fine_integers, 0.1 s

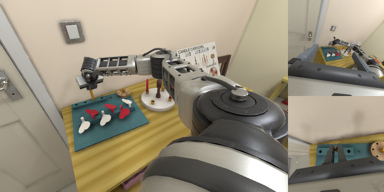R 642 -403 116, 60 -22 -77, -35 -94 0, 12. L 345 166 499, 45 -88 -17, -86 -48 20, 110. Base. Head -58 37. Camera 87 -74 484, 43 -68 -60, -84 -54 0
64154,-40348,11589,27991,-4988,10172,1186,34475,16577,49938,17548,-8398,13015,11000,0,0,0,-10059,6385

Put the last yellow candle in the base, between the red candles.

63863,-40516,14111,27978,-5043,10160,908,34481,16576,49943,17547,-8399,13017,11000,-20,0,1,-10049,6383
